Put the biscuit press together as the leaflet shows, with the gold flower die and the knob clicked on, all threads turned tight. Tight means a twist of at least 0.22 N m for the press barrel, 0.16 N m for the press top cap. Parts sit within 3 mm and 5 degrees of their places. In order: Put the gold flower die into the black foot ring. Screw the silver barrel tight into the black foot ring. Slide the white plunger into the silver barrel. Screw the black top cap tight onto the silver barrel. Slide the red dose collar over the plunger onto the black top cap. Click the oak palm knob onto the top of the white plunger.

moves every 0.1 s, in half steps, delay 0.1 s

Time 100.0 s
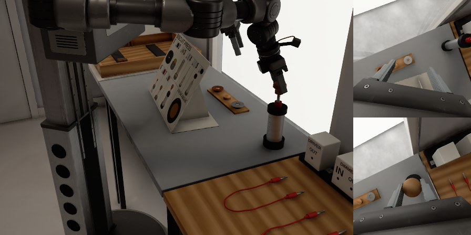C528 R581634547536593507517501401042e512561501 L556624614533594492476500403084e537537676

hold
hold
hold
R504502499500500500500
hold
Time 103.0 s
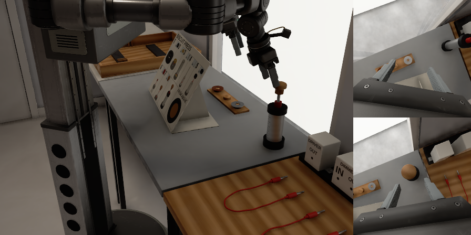C528 R569626544536593510526500404062e512554487 L556624615533594492476500403084e536537676

R408492472499476506500e483474432
R439492483500486503500e487474457
R470494493e494482482
hold
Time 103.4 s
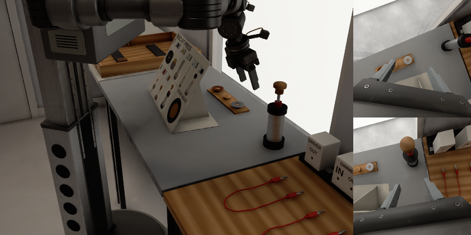C528 R553625538532594514540500409062e509548473 L556624614533594492476500403084e536537676

hold
hold
hold
hold
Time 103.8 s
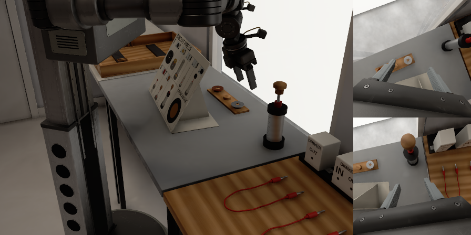C528 R550625538532594514542500409062e508547472 L556624614533594492476500403084e536537676

hold
hold
hold
hold
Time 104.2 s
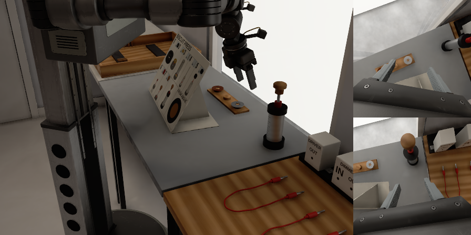C528 R550625538531594514542500409062e508547472 L556624614533594492476500403084e536537676

hold
hold
hold
hold
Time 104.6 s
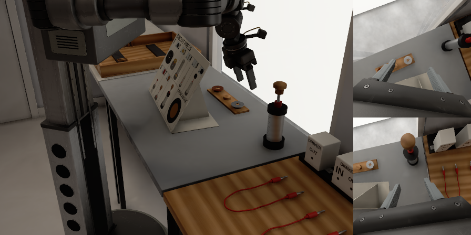C528 R550625538531594514542500409062e508547472 L556624614533594492476500403084e536537676

done
